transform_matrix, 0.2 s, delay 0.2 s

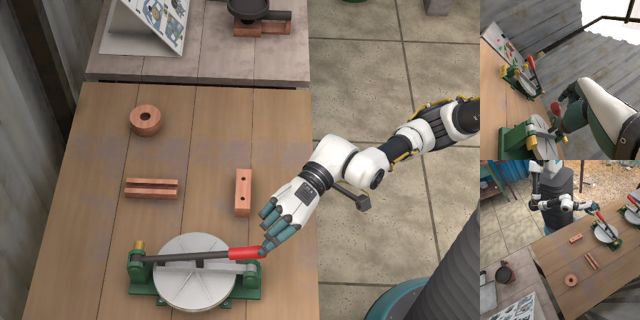R 539 -260 155, 78 8 -63, 50 53 69, 21, tips 17 23 124, 15 72 125, 6 44 66, -10 41 58, -22 40 53. Base. Camera 827 159 1148, -28 -51 -82, -89 46 1
matrix: -0.389 0.497 0.776 0.539 0.844 0.529 0.084 -0.260 -0.369 0.688 -0.625 0.155; gripper: 0.021; thumb: 0.017 0.023 0.124; index: 0.015 0.072 0.125; middle: 0.006 0.044 0.066; ring: -0.010 0.041 0.058; little: -0.022 0.040 0.053
base: 0.000 0.000 0.000

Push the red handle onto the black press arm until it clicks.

matrix: -0.388 0.495 0.777 0.482 0.844 0.530 0.084 -0.249 -0.370 0.689 -0.623 0.209; gripper: 0.033; thumb: 0.015 0.014 0.124; index: 0.015 0.080 0.126; middle: 0.006 0.043 0.074; ring: -0.010 0.041 0.063; little: -0.021 0.039 0.057
